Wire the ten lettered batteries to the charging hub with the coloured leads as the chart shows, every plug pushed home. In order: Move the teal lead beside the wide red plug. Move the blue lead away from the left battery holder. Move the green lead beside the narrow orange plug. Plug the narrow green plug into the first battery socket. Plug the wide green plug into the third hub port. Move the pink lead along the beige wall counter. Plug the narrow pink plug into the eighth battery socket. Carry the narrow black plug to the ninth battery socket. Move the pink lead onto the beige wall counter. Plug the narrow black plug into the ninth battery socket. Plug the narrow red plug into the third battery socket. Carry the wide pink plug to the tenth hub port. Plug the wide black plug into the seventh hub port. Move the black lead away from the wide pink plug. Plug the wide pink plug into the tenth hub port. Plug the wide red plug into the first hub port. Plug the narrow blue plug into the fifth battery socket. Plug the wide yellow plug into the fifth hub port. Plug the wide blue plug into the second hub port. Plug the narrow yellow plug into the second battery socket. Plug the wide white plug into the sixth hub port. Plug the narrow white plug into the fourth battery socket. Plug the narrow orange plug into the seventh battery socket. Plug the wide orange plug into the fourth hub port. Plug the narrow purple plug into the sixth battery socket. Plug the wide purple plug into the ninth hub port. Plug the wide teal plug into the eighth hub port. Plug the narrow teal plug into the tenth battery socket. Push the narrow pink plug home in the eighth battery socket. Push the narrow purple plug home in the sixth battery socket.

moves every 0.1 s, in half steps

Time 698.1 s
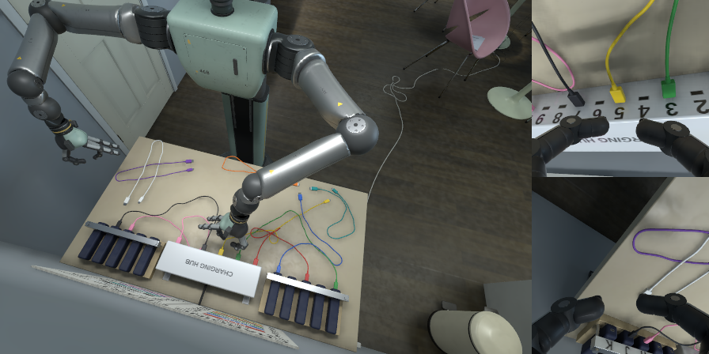C562 R346709374511597478590500543026t500477629i523601630m500521630r477603629e333626463 L483717302469591472577506436023t500523629i523397629m500482631r477397628e569619346

L573500550500574500500m500498499
L566500547500574500500e565492540
L562500544500574500500e544496531
L562500542500576500500e538506526
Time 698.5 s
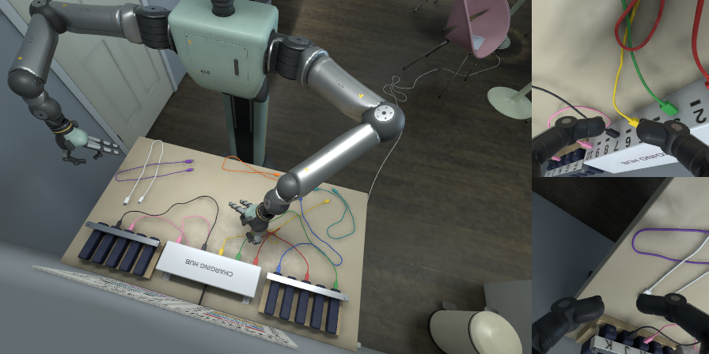C562 R346710374511597478590500543026t500477629i523601630m500521630r477603629e333626463 L498717313459591493531507405025t500523629i523397629m500480631r477397629e584618355

L562502542500574500500
L558502541498574500500e511502508
L556500541498576500500
L556500541500574498500e495504495
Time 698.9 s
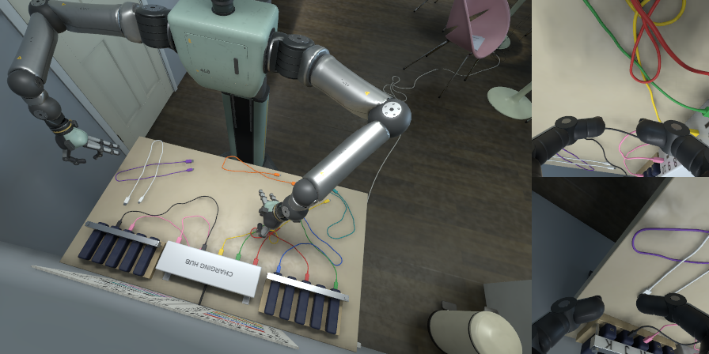C562 R346709374511597478590500543026t500477629i523601630m500521630r477603629e333625462 L511718322461591516475506403025t500522629i523397629m500480630r477398629e589619358

L557500539500574498500
L556502543500574498500e482494485
L558502543500574498500e482494485
L560508546500576498500e480492485
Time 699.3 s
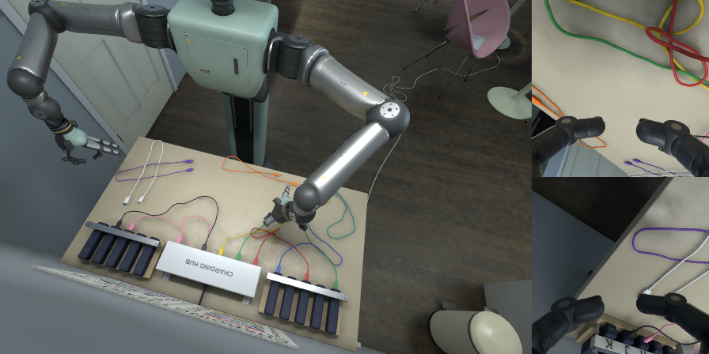C562 R346709374511597478590500543026t500477629i523601630m500521630r477603629e333626462 L523718331475591534427506432025t500522629i523397629m500480630r477398629e587618357

L562510546500576498500e478486484
L563512548500574498500e485482490
L570522555500574500500e489488494
L576532558500572500500
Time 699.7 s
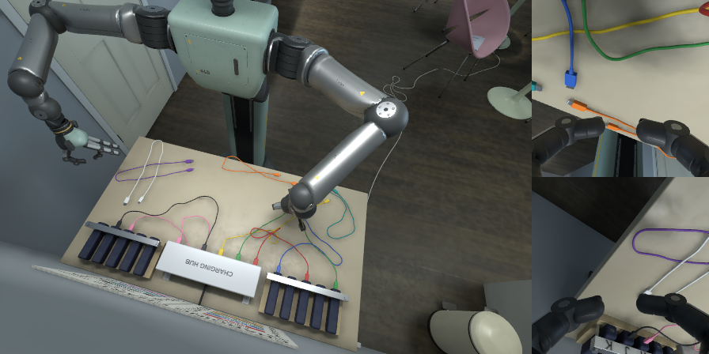C562 R346710374511597478590500543026t500477629i523601630m500521630r477603629e333626462 L538722342497590543402506482025t500522629i523397629m500480630r477398629e585616356

L571540553498556498500
L563548548498536498500e522522514
L543544533500518500500e522534514
L525538520
